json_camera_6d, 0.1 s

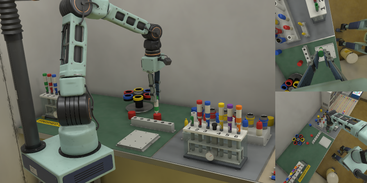R 77 20 1631, 7 95 32, -51 31 -80, 20. Base. Camera 1640, -7 -94 -32
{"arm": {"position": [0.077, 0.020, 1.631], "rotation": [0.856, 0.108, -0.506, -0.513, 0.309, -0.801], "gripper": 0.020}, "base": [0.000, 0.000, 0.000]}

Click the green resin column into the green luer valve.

{"arm": {"position": [0.105, 0.001, 1.596], "rotation": [0.851, 0.111, -0.514, -0.521, 0.307, -0.797], "gripper": 0.000}, "base": [0.000, 0.000, 0.000]}
